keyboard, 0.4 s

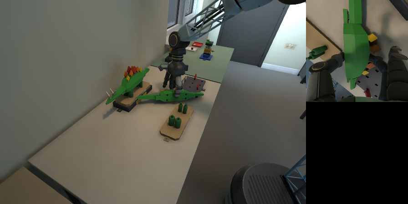R 134 519 773, -1 98 -20, -19 19 96, 61, tips 0 -43 175, 30 103 173, 0 40 178, -30 95 177. Base. Camera 569, 2 61 79, 100 -2 0

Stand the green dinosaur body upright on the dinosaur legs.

> r21 x15
